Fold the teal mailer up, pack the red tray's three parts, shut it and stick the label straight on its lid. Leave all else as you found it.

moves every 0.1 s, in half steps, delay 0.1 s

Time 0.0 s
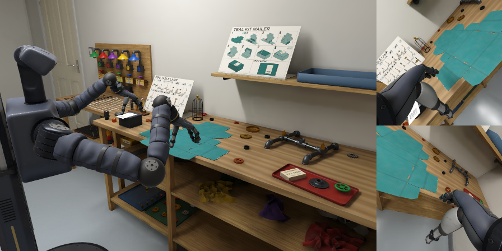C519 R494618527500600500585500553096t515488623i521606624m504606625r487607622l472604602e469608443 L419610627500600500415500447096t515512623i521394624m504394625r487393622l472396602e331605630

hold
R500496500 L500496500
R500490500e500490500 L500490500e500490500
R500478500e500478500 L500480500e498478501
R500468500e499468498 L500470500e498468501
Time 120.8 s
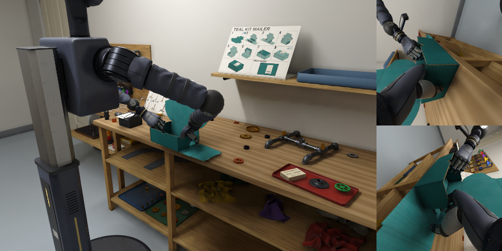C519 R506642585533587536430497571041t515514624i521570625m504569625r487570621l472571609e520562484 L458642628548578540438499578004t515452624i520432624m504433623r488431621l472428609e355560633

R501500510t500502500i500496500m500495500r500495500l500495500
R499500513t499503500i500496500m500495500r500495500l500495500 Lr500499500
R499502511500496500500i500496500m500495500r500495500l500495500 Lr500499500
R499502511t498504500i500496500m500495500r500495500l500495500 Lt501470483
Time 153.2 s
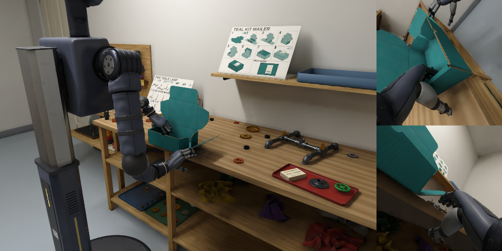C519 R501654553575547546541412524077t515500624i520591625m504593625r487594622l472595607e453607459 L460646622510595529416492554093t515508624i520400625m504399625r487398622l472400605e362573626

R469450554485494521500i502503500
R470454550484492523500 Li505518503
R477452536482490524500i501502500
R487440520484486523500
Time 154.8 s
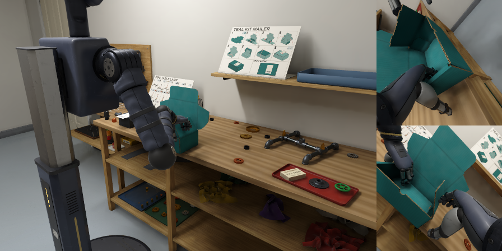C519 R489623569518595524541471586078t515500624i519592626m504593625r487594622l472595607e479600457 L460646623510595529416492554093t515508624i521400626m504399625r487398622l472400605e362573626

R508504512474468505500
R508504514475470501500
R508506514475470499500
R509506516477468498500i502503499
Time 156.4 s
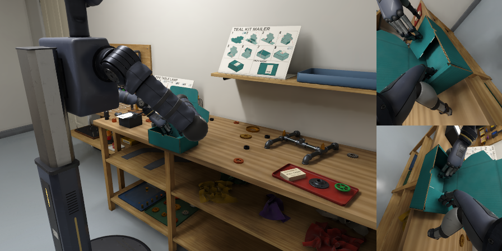C519 R497629577540591503457516589079t515500624i522596625m504593625r487594622l472595607e506584478 L460646623510595529416492553094t515508624i521399626m504399625r487398622l472400605e362573626

R520532513519472486500i499498501
R520536513522472488500 Li505515502
R520538513523470492500i500497501
R521538515523470494500
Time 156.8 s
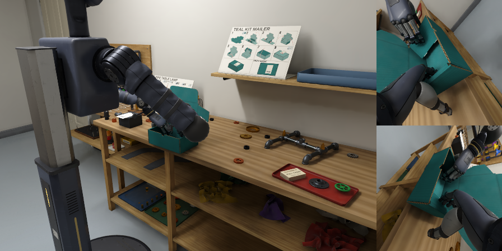C519 R500635580546585525440509579079t515500624i520596625m504593625r487594622l472595607e507583473 L460646623510595529416492553094t515508624i521399625m504399625r487398622l472400605e362573626

R518532514521474494500i501496500
R515526510515480496500
R512518507510488497500 Li505515503
R510510506
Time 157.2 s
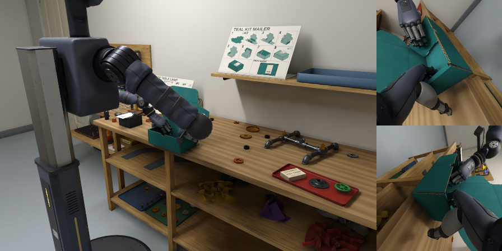C519 R503640583542578546426501567079t515500624i521594625m504593625r487594622l472595607e510579471 L460646623510595529416492554094t515508624i521399625m504399625r487398622l472400605e362573626

hold
hold
Ri500497501
hold
Re486518496
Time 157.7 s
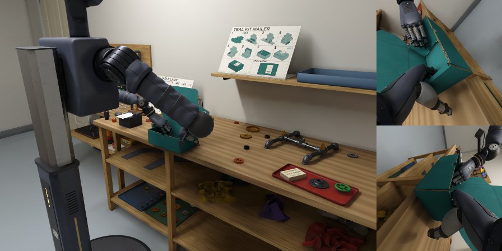C519 R504641584542577549424500565079t515500624i521594625m504593625r487594622l472595607e510578472 L460646623510595529416492554094t515508624i521398625m504399625r487398622l472400605e362573626

Re475530490
Re468534490 Li505516503
Ri500497500e471530493
hold
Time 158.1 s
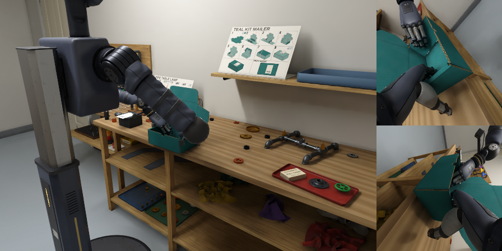C519 R504641584542577548424500565078t515500624i521593626m504593625r487594622l472595607e506583470 L460646623510595529416492554094t515508624i521399625m504399625r487398622l472400605e362573626

hold
hold
Rt502513500i500501500m500487500r500487500l498499501
Rt503528500i500501500m499489501r499485500l496496501
Rt502525501i500495500m499487499r497484499l497496501 Li505516504
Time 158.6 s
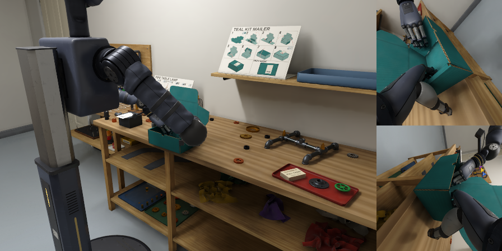C519 R504641584542577548424500566075t515502624i521594625m504591625r487591622l472594607e504585470 L460646623510595529416492554094t515508624i521399625m504399625r487398622l472400605e362573626

Rt502521500i500484500m499485497r498485498l499495501
Rt502516500i502490502m499485497r499485497l502492502
Ri502484499m499485496r500485496l502492501
Ri502484498m500486495r501486496 Li505515503
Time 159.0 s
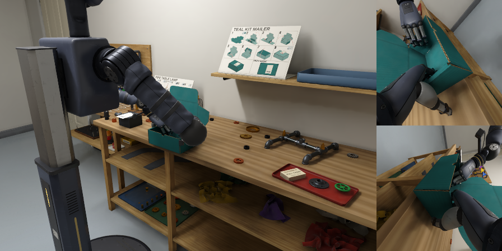C519 R504641584542577548424500565034t519531625i521583626m503578624r485573621l470588609e504585470 L460646623509595529416492554093t515508624i521400626m504399625r487398622l472400605e362573626

Rt500502500i500484498m501486495r502486495l501496500
Ri499485497m503486495r503487495l502495500 Li505515503
Rt499502498i499485496m503487495r503487494l502495500 Li504516503
Rt497503498i498485496m503488496r503487494
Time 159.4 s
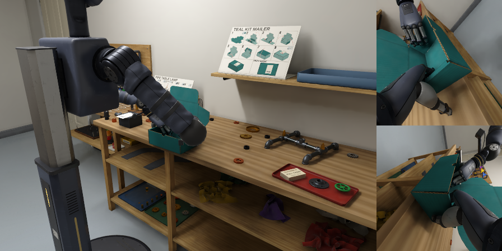C519 R503641584542577548424500565020t520535626i523572625m503567621r486563618l471580610e504585470 L459646623510595528416492554095t515508624i522397625m504399625r487398622l472400605e362573626

Rt496506497i498485495m501489496r503487493 Li503519503
Ri498503501m499507505r501507505l501499500 Li502520503
R508502500t498524491i498498500m499506504r500509506l500492500 Li502521503
R509502504t500537484i498491498m499502502r499507505 Li501522503
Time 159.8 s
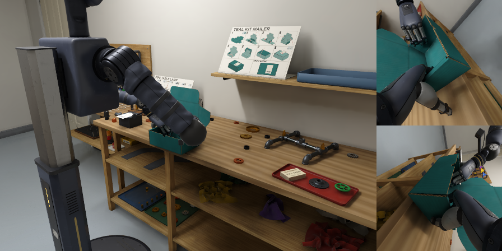C519 R503641584542577548424500565019t520529626i522565623m505562620r488557615l472577610e504585470 L459646622510596528416493554096t515508624i523395624m504399625r487398622l472400605e362573626

R507502510502498499500t503537482i499482494m500492497r500497500
R504502515500496500500t503533484i499480494r500493498 Li501521503
R505502517500494500500 L483532513
R505502517r500495498 Li502521504
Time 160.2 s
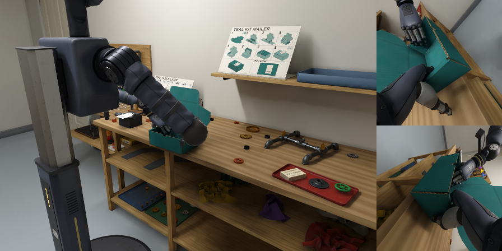C519 R505641584541577549423500564017t518537624i521570625m504568624r488564621l472569610e505584471 L460646622510595528416492554094t515508624i522398625m504399625r487398622l472400605e362573626

R506502515501496502500t503532484r500496499
R505502511504498505500 Li503518503
R504502507507498509500 L487532506i503516503
R504500505510500514500t503529485i500486495r500496498 Li503514502
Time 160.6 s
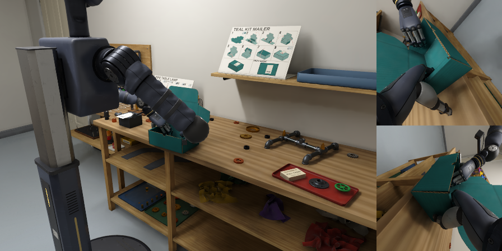C519 R505642586538577552421498561012t518539623i520566624m504565623r487563621l472569610e507583473 L460646623510595528416492554092t515508624i520403627m504399625r487398622l472400605e361572626

R504498505513502515500 Li504512502
R502496506515502517500t503528486i500488496m500493497r501491497l500498500 Li504511502
R500494506515500517500i500491498r501491497 L486534508i504510501
R500492506515500517500t503526487i500492498m500494497 Li504509501
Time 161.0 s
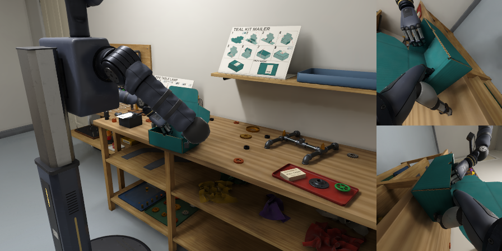C519 R506642586531576558422486561005t518542622i521561623m504563622r487564620l472569610e506583471 L460646622509595528416492554091t515508624i520404627m504399625r487398622l472400605e361572626

R500492506512502513500r501490496l500497499 Li505508501
R500492506510502512500t504527487i499494498m500494497r501489496 Li505508501
Li505507501
Rr500488495 Li505507501
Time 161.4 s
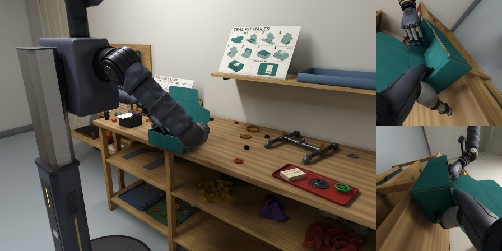C519 R506641586524574563423475559006t518540623i521559623m504563622r488565621l472570609e502587470 L459646623510595528416492554092t515508624i520403626m504399625r487398622l472400605e361572626

Rl499496500 Li505506502
Rt505528486m500494497 Li505506502
Ri500495498 Li505505502
hold
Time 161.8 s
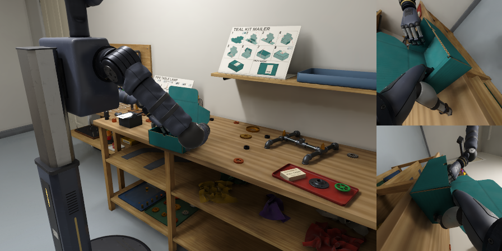C519 R506642586524574563423475559006t517540623i521559623m504562622r487565621l472570610e502587470 L459646623509595528416492554093t515508624i521401626m504399625r487398622l472400605e361572626

Rt506525488i500496499r501490495 Li505505501
R498494509502502499500t505520492i500499500m500495498r501491496l499496499 Li506504501
R498496509499502496500t504517493i500501500m500496498 Li506503500
R498498509493502491500t503515494i500502500m500497498 Li506501500
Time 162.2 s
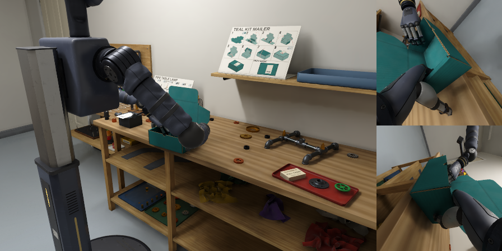C519 R506642586524574562423476559006t518540623i521560623m504562622r488565620l472569610e503587470 L459646623509595529416492554092t515508624i521402627m504399625r487398622l472400605e361572626

R496502507490502486500t503514495i501503501r500492497l498497500 Li506500499
R496504507487502483500t502513495i500498499m500499499r500494498l499499500 Li506499499
R496508507487502483500t502512496 Li506498498
R496514507488500487500t501511496i499498499m500500501r500496499l502500500e509492516 Li507496498
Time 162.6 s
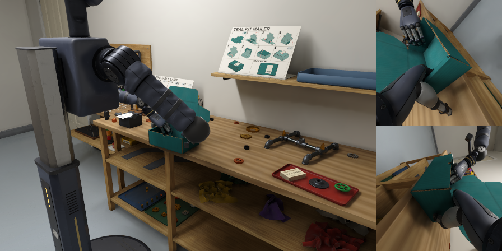C519 R506642586533576556421489561007t519540623i522562624m504562622r487563620l471567609e507582472 L459646623509595529416492554092t515508624i521402627m504399625r487398622l472400605e362572626

R496522507491500490500i499500500m500499500r500496499l502499500e502500516 Li507496497
R498532507492500494500t502510497
R497540505t502509497i500499500m500503502r501496499
R497544503t500514495r500502502 Li506502501
